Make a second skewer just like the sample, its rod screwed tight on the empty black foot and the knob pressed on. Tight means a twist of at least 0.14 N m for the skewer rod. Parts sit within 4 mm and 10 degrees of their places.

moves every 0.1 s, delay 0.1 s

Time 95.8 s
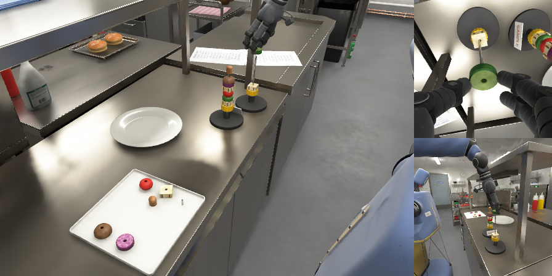C536 R550606544470594518432492428037t500472680i515528681m485535678e678541495

R500516498e503508504
R500522498e504510505
R500530498e505516508
R501538499e506521511
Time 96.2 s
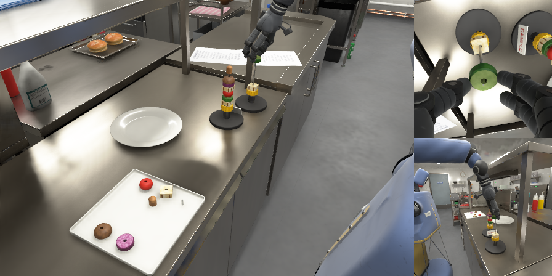C536 R550616544470594518432492428037t500472680i515528681m485535678e680545497

R501541499e505522511
R500538498e505520510
R500534497e504518509
R500524498
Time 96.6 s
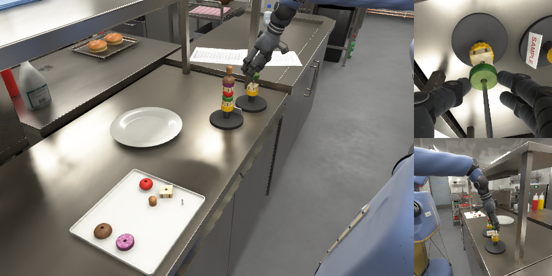C536 R550633544470594518432492428037t500472680i515528681m485535678e681552501

R501516498
hold
R500500498
hold
